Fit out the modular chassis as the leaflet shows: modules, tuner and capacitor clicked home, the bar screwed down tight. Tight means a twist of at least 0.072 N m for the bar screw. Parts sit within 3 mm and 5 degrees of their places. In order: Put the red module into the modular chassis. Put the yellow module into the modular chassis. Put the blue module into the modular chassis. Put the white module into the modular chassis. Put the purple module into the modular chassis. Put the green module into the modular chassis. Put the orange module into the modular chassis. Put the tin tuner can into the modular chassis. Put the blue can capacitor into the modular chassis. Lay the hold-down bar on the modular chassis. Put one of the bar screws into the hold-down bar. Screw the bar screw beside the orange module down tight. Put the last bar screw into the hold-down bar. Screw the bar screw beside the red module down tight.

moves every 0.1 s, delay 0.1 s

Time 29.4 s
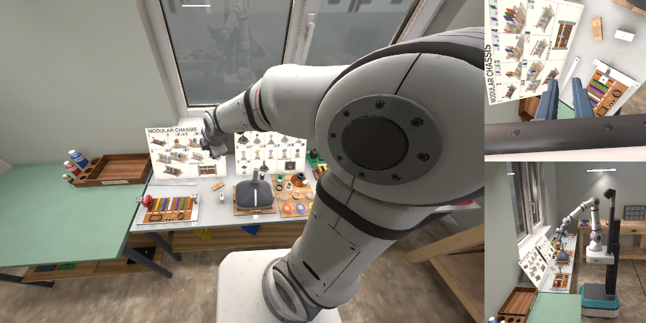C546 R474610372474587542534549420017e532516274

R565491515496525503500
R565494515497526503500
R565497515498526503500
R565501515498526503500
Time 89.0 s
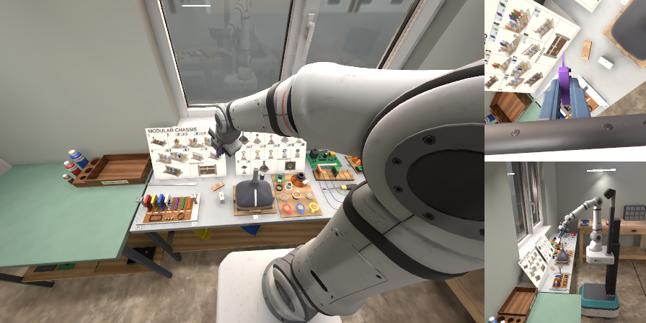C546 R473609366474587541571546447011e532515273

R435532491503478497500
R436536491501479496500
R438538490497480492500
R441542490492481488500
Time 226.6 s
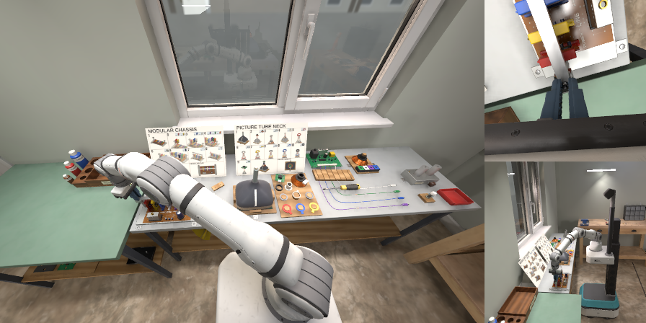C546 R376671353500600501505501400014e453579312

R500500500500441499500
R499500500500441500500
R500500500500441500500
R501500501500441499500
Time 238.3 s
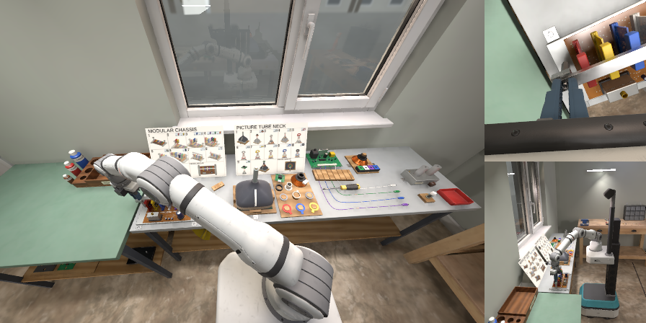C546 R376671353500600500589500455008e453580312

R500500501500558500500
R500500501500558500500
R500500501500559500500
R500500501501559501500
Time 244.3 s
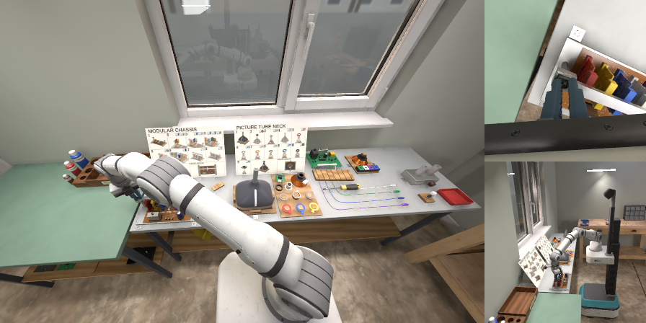C546 R376671353501600500593499535008e452580312

R499500501500559501500
R500500501500559501500
R500500501500559501500
R500500501500559501500
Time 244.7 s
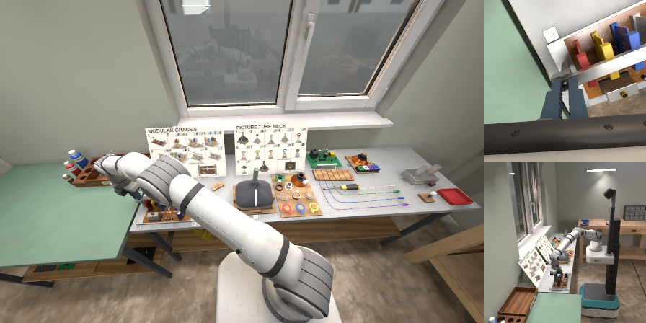C546 R376671353500600500589500455008e453580312

R500500501500559501500
R500500501500559500500
R500500501500559500500
R500500501501559500500
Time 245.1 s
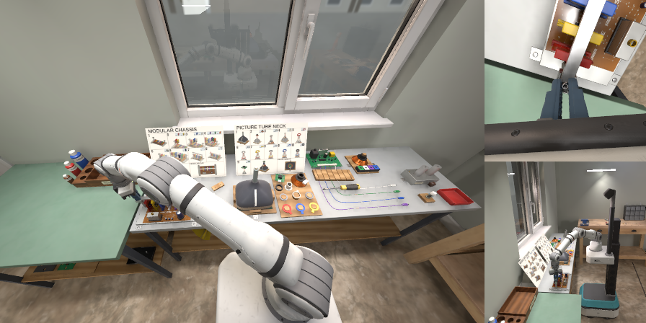C546 R376671353500600500527500404008e453580312

R500500501501555501500
R500500501500536501500
hold
hold
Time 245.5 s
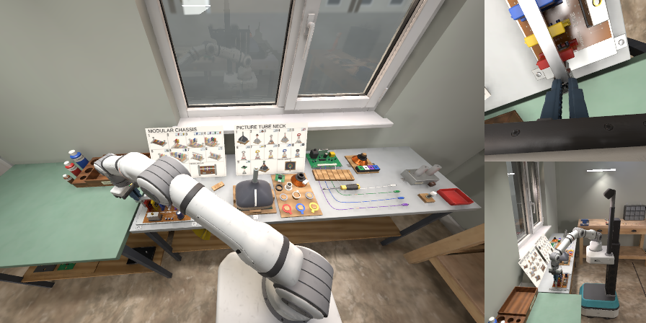C546 R376671353500600500475500403008e453580312

R500500500501500500500
hold
hold
R500500500500476500510
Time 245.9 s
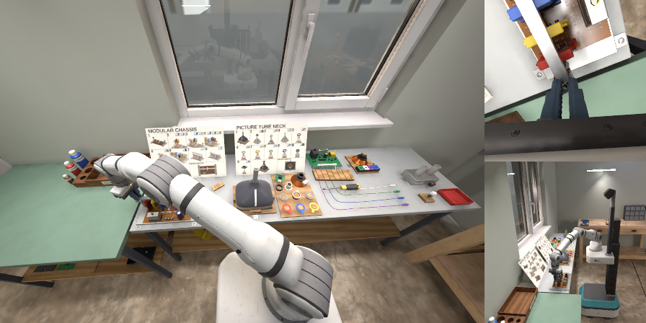C546 R376671353500600500474500403008e453580312

R500500500500453499507
R500500501500442499500
R500500501501442500500
R500500500500441500500
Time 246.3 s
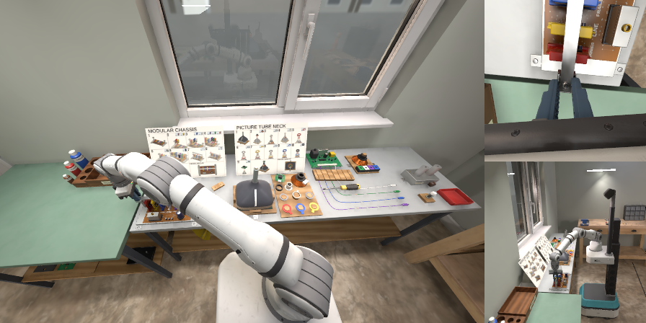C546 R376671354500600500544500410015e453580312

R501500499500441499500
R500500500500441499500
R500500500500441500500
R500500500500441500500
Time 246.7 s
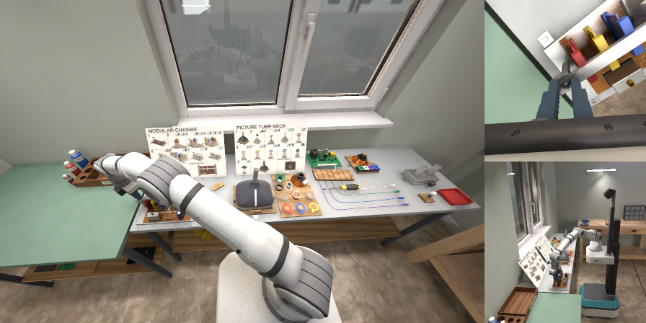C546 R376671354500600500596500473015e453580312

R500500500500441500500
R500500500501441499500
R500500500501442499500
R500500500500442499500
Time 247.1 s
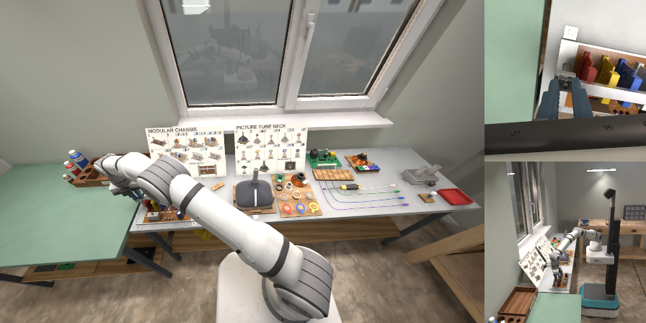C546 R376671353500600501585499552015e453580311

R500500500500441499500
R500500500500441500500
R501500499500441500500
R501500500500441499500
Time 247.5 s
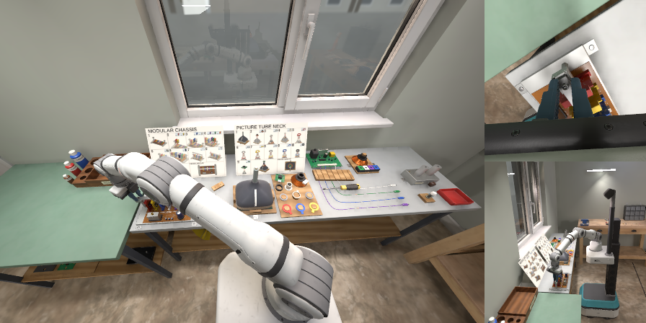C546 R376671353500600500519500598015e453580312

R500500500500441499500
R500500500500441500500
R500500500500441500500
R500500501501441500500
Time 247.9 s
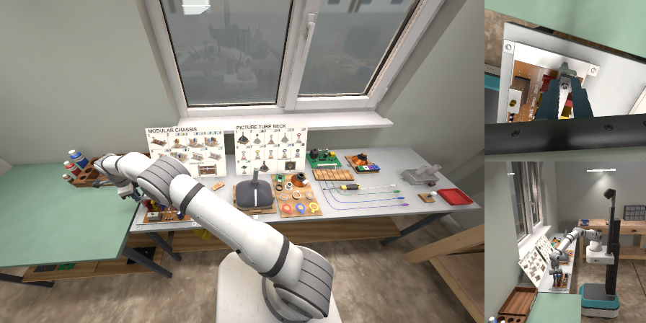C546 R376671354500600500440500580015e453580312

R500500500501442499500
R500500500501442499500
R500500500500441500500
R500500500500441500500
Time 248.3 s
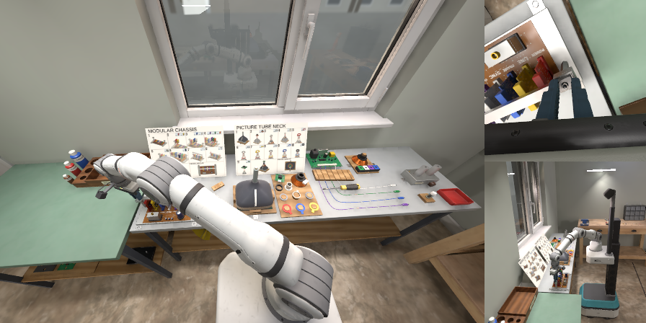C546 R376671353500600500400500510015e453580312

R500500500500441500500
R500500500500441499500
R500500500500445499500
R500500500500464500500
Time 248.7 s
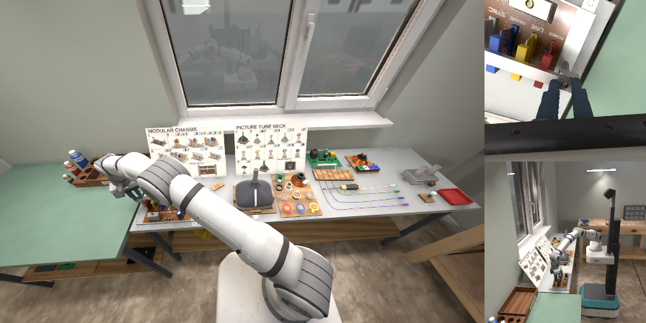C546 R376671354501600500425501434015e452580312

hold
hold
R500500500500500500500
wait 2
R500500500500523500485
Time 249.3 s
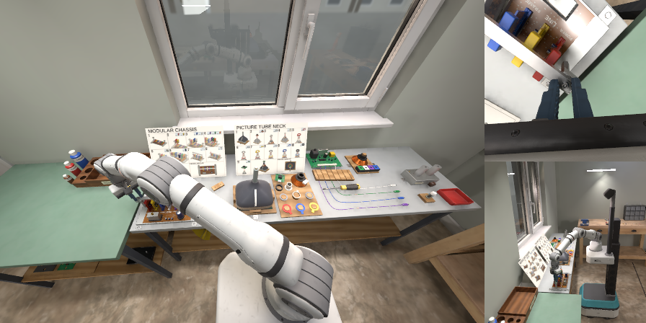C546 R376671354500600500434500425015e453580312

R500500500500546500500
R500500500500558501500
R500500500500559501500
R500500500500559500500
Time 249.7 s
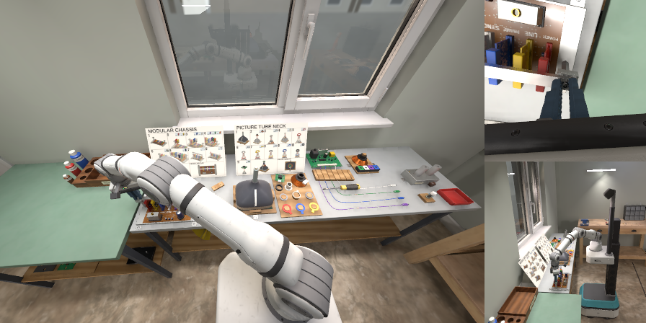C546 R376671354500600500401500487008e453580312

R500500500500559500500
R500500499500559501500
R499500500500559501500
R499500500500559501500
